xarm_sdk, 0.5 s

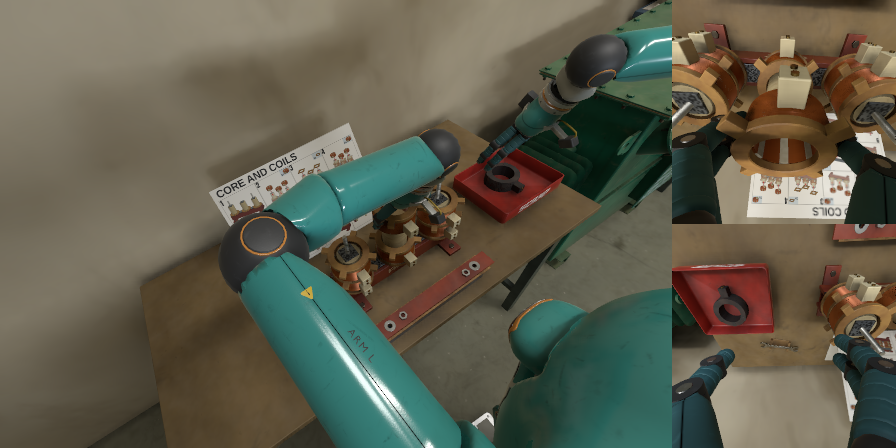R 467 -289 270, 38 -1 -93, -1 100 -1, 110, tips 0 -64 145, 12 63 147, -12 63 147. L 504 -9 224, 37 1 -93, -1 100 1, 85, tips 0 55 145, 12 -46 146, -12 -49 147. Base. Camera 153 271 755, 60 -22 -77, -52 -84 -16
right.set_servo_cartesian([467.3, -288.7, 270.4, -179.2, 22.3, -178.9])
right.set_gripper_position(744)
right.move_thumb(0.0, -64.4, 145.3)
right.move_index(11.5, 62.9, 147.0)
right.move_middle(-11.5, 63.4, 146.9)
left.set_servo_cartesian([504.3, -8.6, 224.0, 179.4, 22.0, -179.9])
left.set_gripper_position(571)
left.move_thumb(0.0, 54.6, 145.2)
left.move_index(11.5, -45.8, 146.5)
left.move_middle(-11.5, -48.7, 146.6)
base.move(0.0, 0.0, 0.0)

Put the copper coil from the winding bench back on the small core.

right.set_servo_cartesian([466.9, -288.7, 270.3, -179.2, 22.3, -178.9])
right.set_gripper_position(746)
right.move_thumb(0.0, -64.3, 145.4)
right.move_index(11.5, 63.2, 146.9)
right.move_middle(-11.5, 63.9, 146.7)
left.set_servo_cartesian([502.3, -10.0, 192.4, 178.9, 22.0, -177.2])
left.set_gripper_position(472)
left.move_thumb(0.0, 13.5, 138.5)
left.move_index(11.5, -12.9, 140.5)
left.move_middle(-11.5, -15.7, 141.6)
base.move(0.0, 0.1, 0.0)
